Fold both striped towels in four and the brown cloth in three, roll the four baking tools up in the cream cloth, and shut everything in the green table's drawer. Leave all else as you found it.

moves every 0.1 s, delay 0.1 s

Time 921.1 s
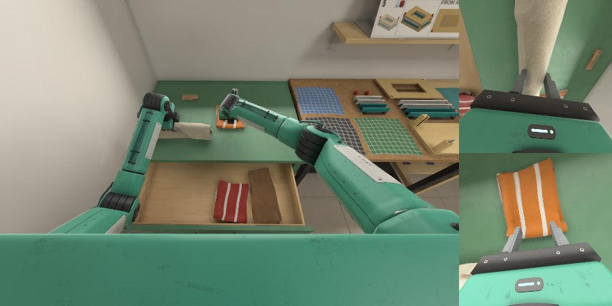C555 R505668421501587550600500499060e567601325 L440655397502592538504462592037e419637290 E500555

L502497485
L502498485
L502498485500499500500e496503493
L502498485
L502498485
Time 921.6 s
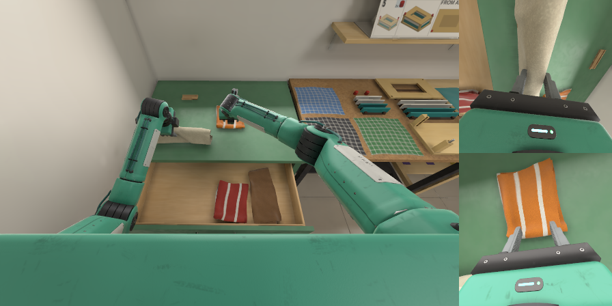C555 R505668421501587550600500499060e567601325 L440655390502593538504462592037e417640285 E500555

L502498486
L502497486
L502498487
L502498489
L502498491
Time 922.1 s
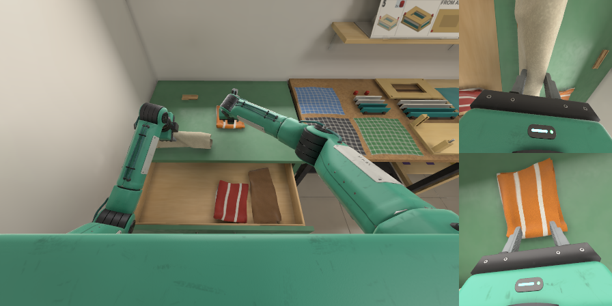C555 R505668421501587550600500499060e567601325 L441655383502593538503462592037e416643279 E500555

L501498493
L501498496
hold
hold
hold
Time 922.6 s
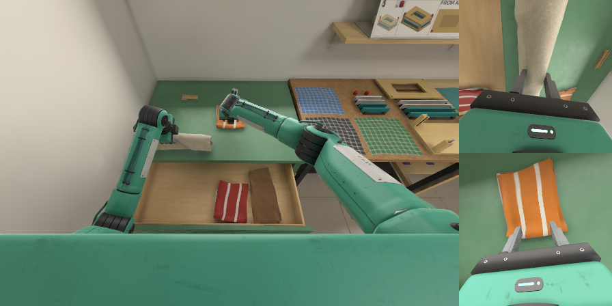C555 R505668421501587550600500499060e567601325 L441655381502593538503462592037e416643278 E500555

hold
L502497499
hold
hold
hold
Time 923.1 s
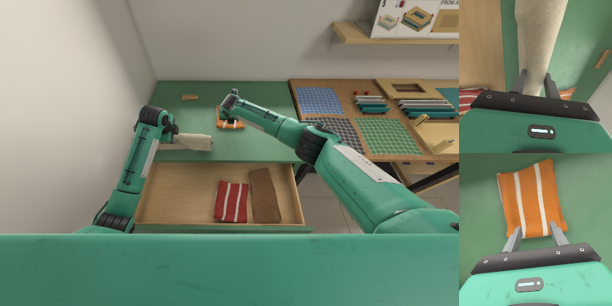C555 R505668421501587550600500499060e567601325 L441655381502593538503462592037e416643278 E500555

hold
hold
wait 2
L501498497
L501498494
L501498491500499501500
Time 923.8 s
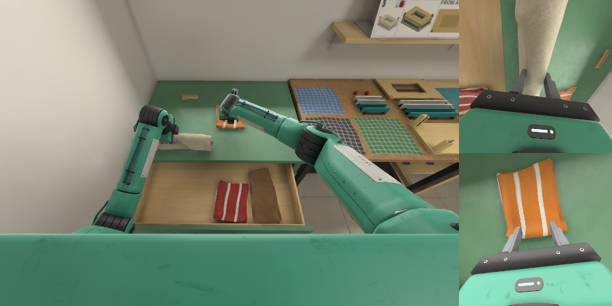C555 R505669421501587550600500499060e567601325 L442655380502593538503462592037e416643277 E500555

L501498489
L501498488
L501498486
L501498485
L501498485
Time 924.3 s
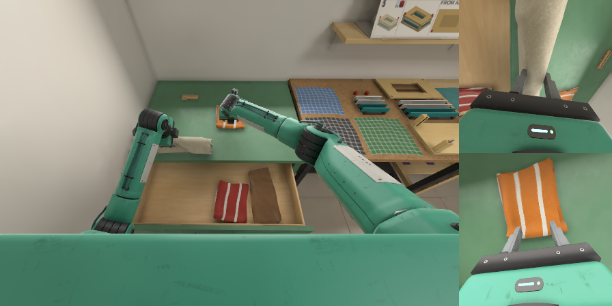C555 R505668421501587550600500499060e567601325 L442655375501593538503462593037e416645274 E500555

L501498485
L502499485500499500500
L502498485e496502492
L502498485
L501499485
